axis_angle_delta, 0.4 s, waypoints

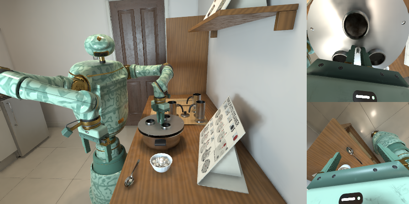R 364 -421 1002, 1 0 -100, -99 10 0, 110. L 444 2 956, -1 0 -100, 90 -44 0, 18. Base. Camera 807 -801 1388, -42 84 -33, 90 43 -6

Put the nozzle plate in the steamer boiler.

right position: 0.0 0.0 0.0
left position: 0.0 0.0 -1.4; gripper: 0.0
base: 0.0 0.0 0.0
